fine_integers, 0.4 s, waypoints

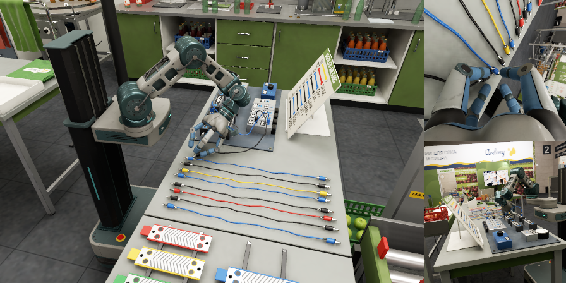R 358 -150 888, -55 -53 -64, -82 19 55, 35, tips 0 -27 157, 27 0 157, 0 27 157, -27 0 157. Base. Camera 572 -1043 1584, -14 80 -59, 99 17 -1
35841,-14959,88761,15898,-16124,-101,3511,0,-2745,15719,2700,0,15750,0,2667,15688,-2682,0,15720,0,0,0

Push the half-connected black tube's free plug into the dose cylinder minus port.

35803,-14947,87122,15952,-16171,-77,2190,0,-1811,15730,1897,0,15753,0,1922,15701,-1978,0,15695,14,-1,1
